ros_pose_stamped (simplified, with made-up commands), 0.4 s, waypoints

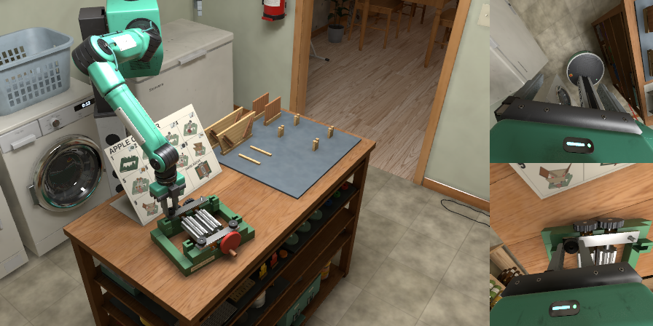R 88 -800 110, 1 1 -100, 86 51 1, 29. L 352 278 429, -1 0 -100, 0 -100 0, 110. Base. Camera 69 -2018 1138, 18 80 -58, 98 -22 0
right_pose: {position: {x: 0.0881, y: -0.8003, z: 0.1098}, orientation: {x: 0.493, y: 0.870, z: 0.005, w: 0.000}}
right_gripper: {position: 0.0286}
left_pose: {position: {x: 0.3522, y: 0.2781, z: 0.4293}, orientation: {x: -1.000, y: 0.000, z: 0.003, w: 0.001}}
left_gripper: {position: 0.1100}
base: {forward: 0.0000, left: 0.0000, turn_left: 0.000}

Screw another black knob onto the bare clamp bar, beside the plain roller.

right_pose: {position: {x: 0.0883, y: -0.8001, z: 0.1096}, orientation: {x: 0.704, y: 0.711, z: 0.005, w: -0.001}}
right_gripper: {position: 0.0173}
left_pose: {position: {x: 0.3523, y: 0.2782, z: 0.4292}, orientation: {x: -1.000, y: 0.000, z: 0.003, w: 0.001}}
base: {forward: 0.0000, left: 0.0000, turn_left: -0.001}
